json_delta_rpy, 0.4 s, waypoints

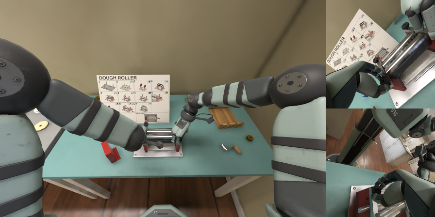R 424 -85 976, 1 0 -100, -70 72 0, 17, tips 12 25 104, 20 54 106, 5 54 105, -8 34 53. L 423 82 975, 0 1 -100, -100 -7 0, 17, tips 13 -25 104, 20 -55 105, 5 -54 105, -8 -34 53. Base. Camera 136 -3 1481, 70 -1 -72, -2 -100 0

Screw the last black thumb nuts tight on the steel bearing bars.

{"right": {"position": {"x": -0.2, "y": 0.4, "z": 0.8}, "rotation": {"roll": 0.0, "pitch": -0.2, "yaw": -40.4}, "grip": 0.02, "thumb": {"thumb_x": 3.7, "thumb_y": 18.9, "thumb_z": -6.7}, "index": {"index_x": -1.9, "index_y": -12.2, "index_z": -4.6}, "middle": {"middle_x": -0.1, "middle_y": -8.5, "middle_z": -3.6}, "ring": {"ring_x": 0.0, "ring_y": 0.0, "ring_z": -2.8}}, "left": {"position": {"x": 1.1, "y": 0.8, "z": 1.1}, "rotation": {"roll": -0.2, "pitch": -0.1, "yaw": -40.5}, "grip": 0.02, "thumb": {"thumb_x": 1.6, "thumb_y": -21.3, "thumb_z": -7.9}, "index": {"index_x": -2.0, "index_y": 14.2, "index_z": -5.0}, "middle": {"middle_x": -0.2, "middle_y": 10.3, "middle_z": -4.0}, "ring": {"ring_x": 0.0, "ring_y": 0.0, "ring_z": -2.7}}, "base": {"forward": -0.2, "left": 0.3, "turn_left": 0.0}}
